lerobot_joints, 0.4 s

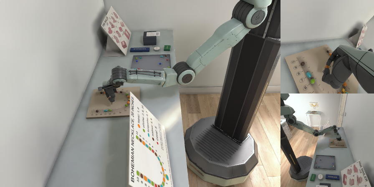R joints 24 45 64 -35 -94 73, 689 -397 57, 11 -2 -99, -22 -98 0, 3, tips 22 39 129, 24 69 131, 8 53 80, -13 50 71. Torso joints 572. Base. Camera 1071 451 859, -44 -62 -65, -77 63 -8
{"j1.pos": 24.3, "j2.pos": 45.1, "j3.pos": 64.1, "j4.pos": -35.0, "j5.pos": -93.6, "j6.pos": 73.1, "grip.pos": 3, "thumb_x.pos": 22.0, "thumb_y.pos": 39.0, "thumb_z.pos": 128.6, "index_x.pos": 24.3, "index_y.pos": 68.9, "index_z.pos": 131.0, "middle_x.pos": 8.3, "middle_y.pos": 53.4, "middle_z.pos": 79.8, "ring_x.pos": -13.3, "ring_y.pos": 49.8, "ring_z.pos": 71.0, "t1.pos": 571.8, "forward.pos": 0.0, "left.pos": 0.0, "turn_left.pos": 0.0}

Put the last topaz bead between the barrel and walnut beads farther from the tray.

{"j1.pos": 21.7, "j2.pos": 53.8, "j3.pos": 43.1, "j4.pos": -35.4, "j5.pos": -83.3, "j6.pos": 82.5, "grip.pos": 0, "thumb_x.pos": 22.3, "thumb_y.pos": 42.6, "thumb_z.pos": 127.1, "index_x.pos": 25.4, "index_y.pos": 65.8, "index_z.pos": 129.7, "middle_x.pos": 8.3, "middle_y.pos": 53.4, "middle_z.pos": 79.7, "ring_x.pos": -13.3, "ring_y.pos": 49.8, "ring_z.pos": 70.9, "t1.pos": 571.8, "forward.pos": 0.3, "left.pos": 0.1, "turn_left.pos": 0.0}
